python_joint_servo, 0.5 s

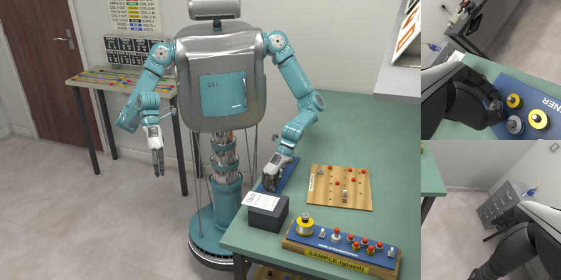R joints 31 35 -13 118 30 -96 26, 492 -283 1021, 0 0 -100, 100 0 0, 96, tips 15 -12 123, 21 106 124, 4 106 125. L joints 32 27 -40 92 49 -62 -19, 483 119 850, 0 0 -100, -60 80 0, 15, tips 15 -32 125, 23 -62 125, 7 -62 125. Torso joints 370. Base. Camera 1696 -190 1778, -87 6 -49, 12 99 -7
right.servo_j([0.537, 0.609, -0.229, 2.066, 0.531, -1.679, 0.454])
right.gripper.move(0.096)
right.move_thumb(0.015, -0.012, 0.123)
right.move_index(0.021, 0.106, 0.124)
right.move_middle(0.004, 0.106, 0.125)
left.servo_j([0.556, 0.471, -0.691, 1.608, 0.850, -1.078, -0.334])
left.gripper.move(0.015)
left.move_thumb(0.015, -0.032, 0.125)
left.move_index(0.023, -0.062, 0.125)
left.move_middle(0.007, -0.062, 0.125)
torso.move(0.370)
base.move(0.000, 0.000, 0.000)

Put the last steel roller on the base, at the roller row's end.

left.servo_j([0.553, 0.469, -0.693, 1.600, 0.848, -1.071, -0.340])
left.gripper.move(0.001)
left.move_thumb(0.016, -0.032, 0.125)
left.move_index(0.023, -0.061, 0.125)
left.move_middle(0.007, -0.061, 0.125)
